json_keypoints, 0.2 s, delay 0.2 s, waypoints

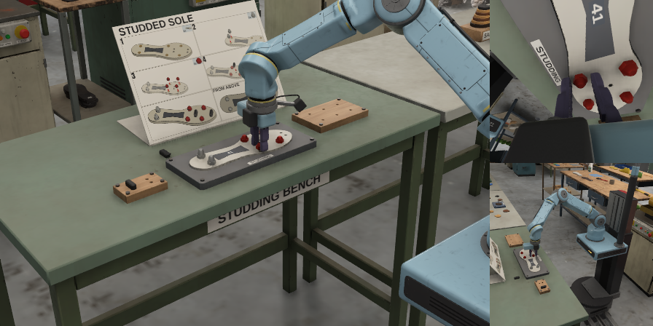R 647 152 919, 0 0 -100, 99 -11 1, 26. Base. Camera -480 1065 1608, 71 -54 -45, -62 -79 -3
{"arm": {"points": [646.6, 152.9, 1039.0, 624.5, 154.7, 918.9, 669.9, 149.9, 919.1]}, "base": [0.0, 0.0, 0.000]}

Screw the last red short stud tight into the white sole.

{"arm": {"points": [651.0, 147.4, 1039.6, 642.9, 142.8, 919.5, 661.0, 151.3, 919.7]}, "base": [0.0, -0.4, 0.000]}
